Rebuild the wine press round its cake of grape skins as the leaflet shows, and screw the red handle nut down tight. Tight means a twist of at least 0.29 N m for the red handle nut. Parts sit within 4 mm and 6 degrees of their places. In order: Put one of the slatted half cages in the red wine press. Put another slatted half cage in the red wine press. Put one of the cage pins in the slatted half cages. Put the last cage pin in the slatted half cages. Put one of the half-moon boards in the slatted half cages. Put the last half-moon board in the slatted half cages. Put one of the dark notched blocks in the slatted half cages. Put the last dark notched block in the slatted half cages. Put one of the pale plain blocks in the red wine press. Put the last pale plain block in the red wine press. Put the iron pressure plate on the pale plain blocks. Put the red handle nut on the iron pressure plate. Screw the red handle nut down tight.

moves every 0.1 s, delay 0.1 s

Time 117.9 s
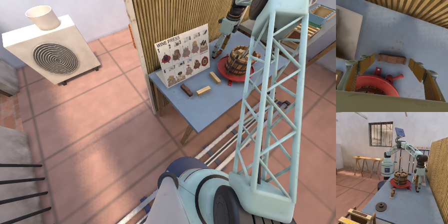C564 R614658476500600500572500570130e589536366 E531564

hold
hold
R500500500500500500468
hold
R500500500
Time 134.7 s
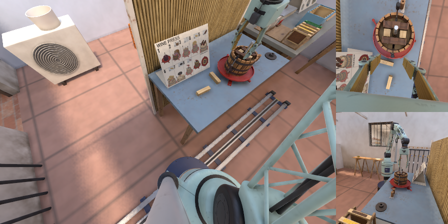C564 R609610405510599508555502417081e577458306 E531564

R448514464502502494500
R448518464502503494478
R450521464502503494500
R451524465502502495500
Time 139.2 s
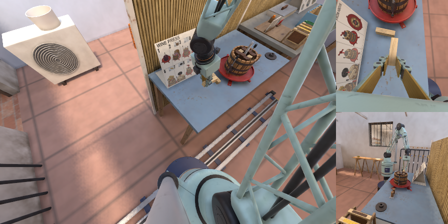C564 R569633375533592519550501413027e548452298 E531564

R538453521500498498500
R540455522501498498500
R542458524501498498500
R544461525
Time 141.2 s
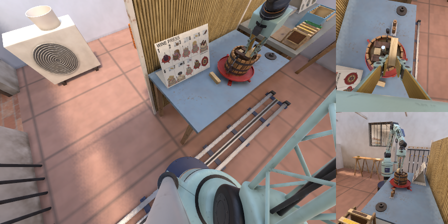C564 R635612412532592523559500419027e582459306 E531564

hold
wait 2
R499503502501500500500
R498506503
R498509502
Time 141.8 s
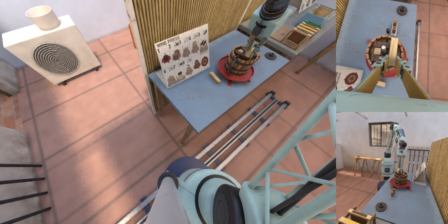C564 R634614413532592524559501419027e582460307 E531564

R499509500
R500508500
R500507500
hold
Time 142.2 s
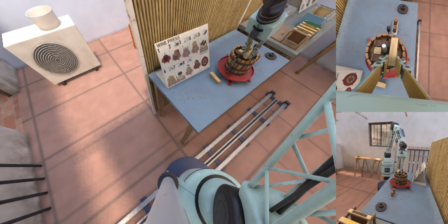C564 R634617413532592524559501419027e582461309 E531564

hold
hold
hold
hold
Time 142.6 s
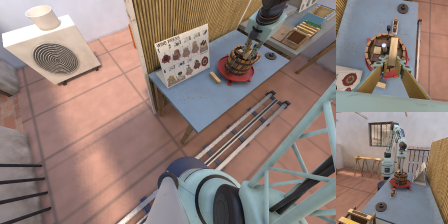C564 R634617413532592524559501419027e582461309 E531564

R501500500500500500511
hold
hold
hold
hold
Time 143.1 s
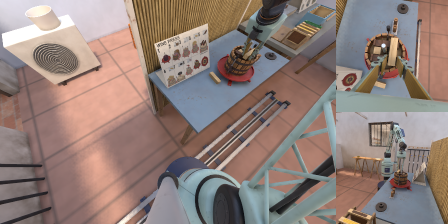C564 R634617413532592524559501419038e582461309 E531564

hold
R500492500
R497482500500501500512
R486471497500502500500
R472468494500503500540
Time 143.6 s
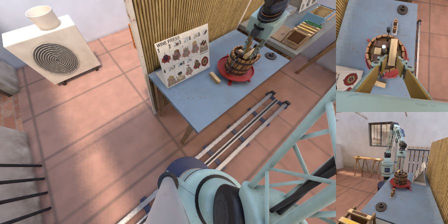C564 R633612413532592524558501418038e580458305 E531564

R456478490500505500540
R444497488499506500540
R442518489498507500540
R445531489498507500540
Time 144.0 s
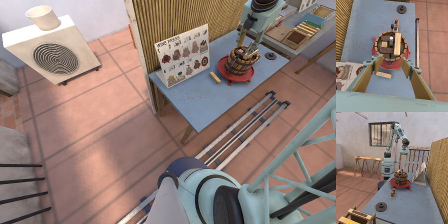C564 R617605410533592522553501415078e571454301 E531564

R454544491499505501538
R462552492499504501500
R473556494
R481557495499502501500
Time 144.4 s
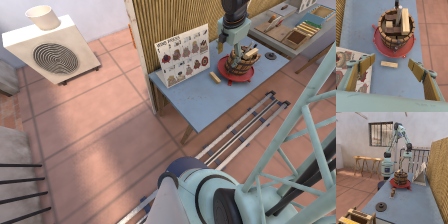C564 R595625405536591518545500411130e559461313 E531564

R490549497
R494540498500500502500
R498527498
R500516499
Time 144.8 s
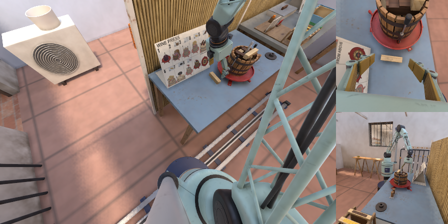C564 R591644404536592517543499410130e558470324 E531564

R500507500
R500502500
hold
hold
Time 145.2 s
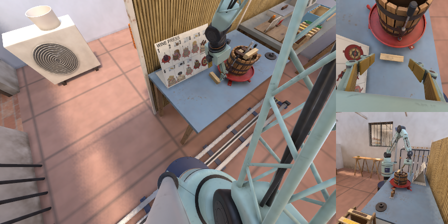C564 R591647404536592517544500410130e559471325 E531564

hold
R501506501
R503512501
R505519502
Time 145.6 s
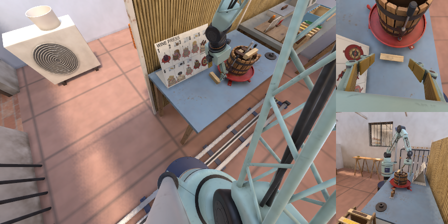C564 R591649404535592517544500410130e559472327 E531564

R505521502
R505523503
R504521502
R503516501
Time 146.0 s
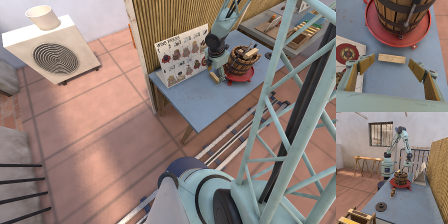C564 R593658405535592517544500410130e561479333 E531564

R502510501
hold
hold
hold
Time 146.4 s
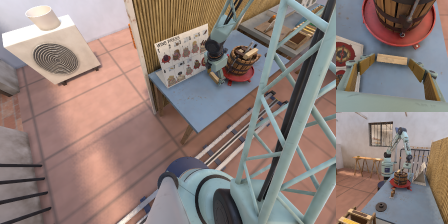C564 R594662406535592517544500410130e561480335 E531564

R500500500500500500468
hold
hold
hold
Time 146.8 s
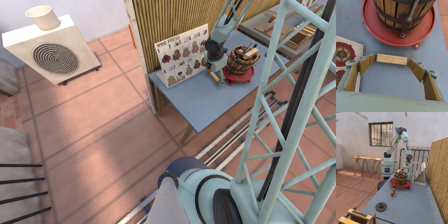C564 R594662406535592517544500410121e561480335 E531564

hold
hold
hold
hold
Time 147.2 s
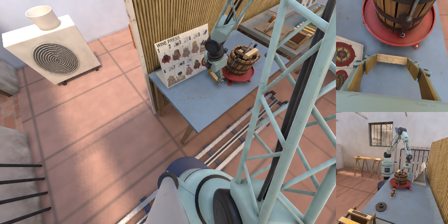C564 R594662406535592517544500410108e561480335 E531564

R500493500
R500484500
R500475500
R500470500
